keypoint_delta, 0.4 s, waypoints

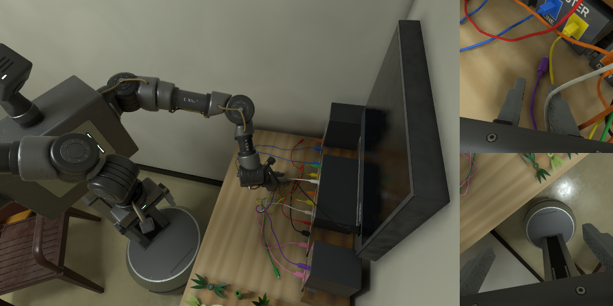R -279 617 259, 0 100 0, -66 0 -75, 110. L 102 1027 591, 71 64 30, 39 0 -92, 28. Base. Camera 1084, -11 80 59, 99 13 0

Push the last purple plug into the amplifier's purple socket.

R500500500501500500500500501 L500500501498501502503500494 B500500500
